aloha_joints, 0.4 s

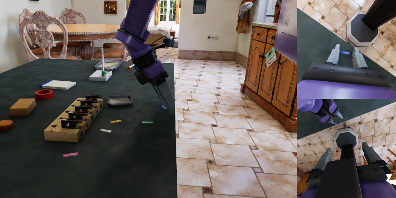R joints 139 33 70 119 101 97 -134, 353 -62 281, 0 0 -100, 0 -100 0, 94. L joints 107 7 47 83 -8 -68 91, 429 -23 33, -42 -27 -87, -55 83 0, 40. Torso joints 679. Camera 318 694 284, 21 -92 -34, -97 -23 2
[1.868, 0.127, 0.815, 1.445, -0.144, -1.188, 1.596, 0.43, 2.433, 0.569, 1.227, 2.069, 1.764, 1.692, -2.345, 1.00, 0.679]

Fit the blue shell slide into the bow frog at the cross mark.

[1.843, 0.119, 0.806, 1.430, -0.154, -1.177, 1.577, 0.36, 2.433, 0.570, 1.227, 2.069, 1.764, 1.692, -2.345, 1.00, 0.679]
